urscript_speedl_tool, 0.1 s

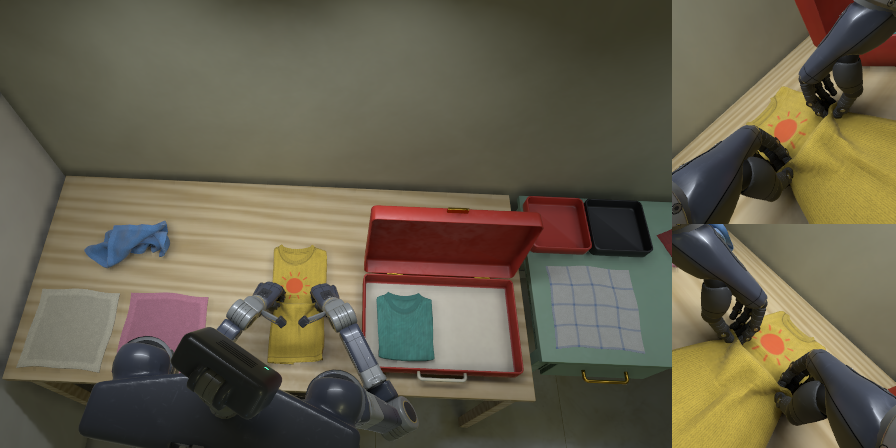R -17 1653 572, -11 99 1, -31 -4 95, 2, tips 17 43 122, 21 60 125, 4 60 124, -13 58 122, -27 59 109. L -143 1654 575, 11 99 1, -38 5 -92, 1, tips 17 -44 121, 22 -60 125, 5 -60 124, -12 -57 122, -28 -58 110. Base. Camera 2450, 2 89 46, 100 -3 0

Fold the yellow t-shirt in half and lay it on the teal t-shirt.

speedl(in_tool([0.000, 0.000, 0.000, 0.00, 0.00, 0.00]), a=5) # right
rq_move(255) # right
set_thumb([0.000, 0.000, 0.000]) # right
set_index([0.004, -0.020, -0.006]) # right
set_middle([0.000, 0.000, 0.000]) # right
set_ring([-0.002, -0.026, -0.007]) # right
set_little([0.000, 0.000, 0.000]) # right
speedl(in_tool([0.000, 0.000, 0.000, 0.00, 0.00, 0.00]), a=5) # left
rq_move(255) # left
set_thumb([0.003, -0.010, -0.008]) # left
set_index([0.000, 0.000, 0.000]) # left
set_middle([0.000, 0.000, 0.000]) # left
set_ring([0.000, 0.000, 0.000]) # left
set_little([0.000, 0.000, 0.000]) # left
set_base([0.000, 0.000, 0.00])
